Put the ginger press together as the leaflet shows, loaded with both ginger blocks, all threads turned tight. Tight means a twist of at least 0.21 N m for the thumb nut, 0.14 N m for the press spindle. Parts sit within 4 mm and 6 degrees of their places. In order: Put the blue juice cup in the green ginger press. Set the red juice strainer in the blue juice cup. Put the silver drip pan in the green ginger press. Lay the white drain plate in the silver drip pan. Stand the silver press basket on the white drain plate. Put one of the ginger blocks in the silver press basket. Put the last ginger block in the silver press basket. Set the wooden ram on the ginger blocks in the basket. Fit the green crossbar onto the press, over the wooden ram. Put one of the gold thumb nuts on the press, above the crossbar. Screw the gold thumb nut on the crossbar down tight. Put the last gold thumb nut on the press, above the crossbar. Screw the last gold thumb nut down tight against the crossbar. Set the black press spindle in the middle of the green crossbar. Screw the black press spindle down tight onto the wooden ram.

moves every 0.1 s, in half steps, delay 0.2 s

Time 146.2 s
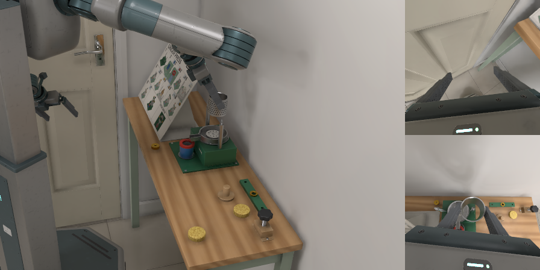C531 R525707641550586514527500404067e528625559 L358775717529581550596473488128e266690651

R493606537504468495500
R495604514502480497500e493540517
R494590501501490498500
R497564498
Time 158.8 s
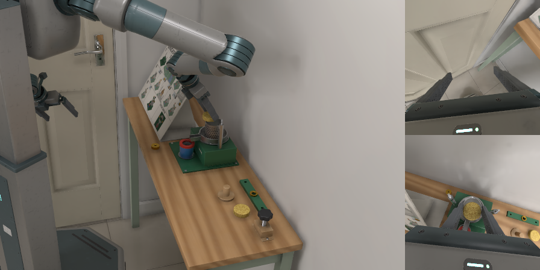C531 R521725648547585525547500412055e528632565 L358775717529581550596473488128e266689651

R513512510
R505512504
R500512500
R497514498500500500500
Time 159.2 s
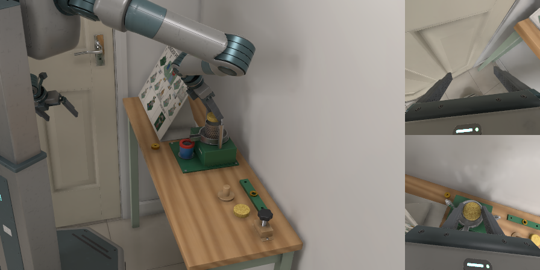C531 R525728650548584525547499412055e528633566 L358775717529581550596473488128e266690651

R497514498
R497514498
hold
hold
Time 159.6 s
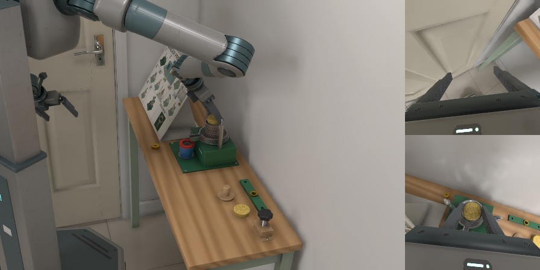C531 R525730650548584525547499412055e528634567 L358775717529581550596473488128e266689651

hold
hold
R497498500500500500525
hold
hold
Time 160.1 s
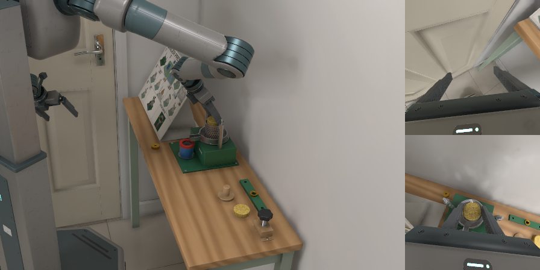C531 R525731650547585525547499412055e528634567 L358775717529581550596473488128e266689651

hold
R495486496
R490464493500502500500
R483434485500504500500
